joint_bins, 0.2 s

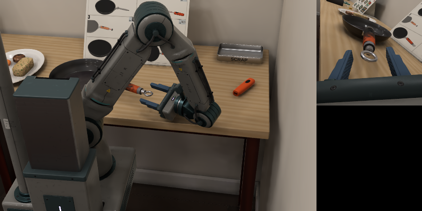R joints 79 29 5 130 44 102 -9, 263 -167 922, 47 88 -2, 80 -42 42, 57. Torso joints 380. Base. Camera -997 -391 1723, 82 13 -55, 13 -99 -3

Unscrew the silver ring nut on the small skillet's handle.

114 128 113 128 130 133 214 133 128 128 128 128
